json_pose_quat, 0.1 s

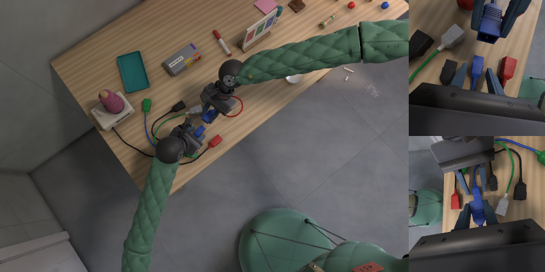R 779 93 86, -18 52 -84, 94 33 0, 28. L 758 151 23, 19 -57 -80, -94 -33 0, 42. Camera 547 239 1007, 19 -11 -98, -49 -87 0
{"right": {"position": [0.779, 0.093, 0.086], "rotation": [0.233, -0.554, -0.782, -0.165], "gripper": 0.028}, "left": {"position": [0.758, 0.151, 0.023], "rotation": [0.184, 0.774, -0.549, 0.255], "gripper": 0.042}}

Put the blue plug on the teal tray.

{"right": {"position": [0.779, 0.093, 0.087], "gripper": 0.000}, "left": {"position": [0.755, 0.158, 0.038], "rotation": [0.185, 0.774, -0.549, 0.255], "gripper": 0.045}}
